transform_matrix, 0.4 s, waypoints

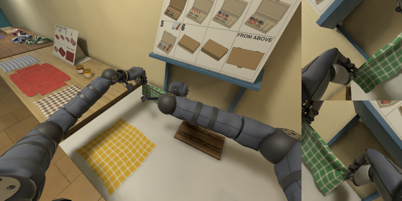R 635 57 153, 50 -16 -85, 86 6 50, 0, tips 16 35 125, 20 49 125, 4 51 125, -13 47 122, -28 49 109. L 706 252 151, 48 -19 -85, -75 41 -52, 0, tips 14 -37 124, 22 -50 126, 1 -50 126, -13 -47 122, -27 -49 109. Base. Head 18 42. Camera 130 26 567, 71 23 -67, 31 -95 0
right matrix: 0.033 0.865 0.501 0.635 0.985 0.056 -0.163 0.057 -0.169 0.499 -0.850 0.153; gripper: 0.000; thumb: 0.016 0.035 0.125; index: 0.020 0.049 0.125; middle: 0.004 0.051 0.125; ring: -0.013 0.047 0.122; little: -0.028 0.049 0.109
left matrix: -0.455 -0.747 0.485 0.706 -0.889 0.415 -0.195 0.252 -0.055 -0.519 -0.853 0.151; gripper: 0.000; thumb: 0.014 -0.037 0.124; index: 0.022 -0.050 0.126; middle: 0.001 -0.050 0.126; ring: -0.013 -0.047 0.122; little: -0.027 -0.049 0.109
base: 0.000 0.000 0.000
head: 0.316 0.734

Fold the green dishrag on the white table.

right matrix: 0.033 0.870 0.491 0.633 0.986 0.054 -0.161 0.058 -0.166 0.489 -0.856 0.139; thumb: 0.018 0.064 0.112; index: 0.019 0.032 0.118; middle: 0.005 0.044 0.121; little: -0.028 0.050 0.109
left matrix: -0.452 -0.752 0.479 0.703 -0.890 0.415 -0.189 0.256 -0.056 -0.512 -0.857 0.139; thumb: 0.019 -0.066 0.111; index: 0.019 -0.032 0.117; middle: 0.004 -0.040 0.121
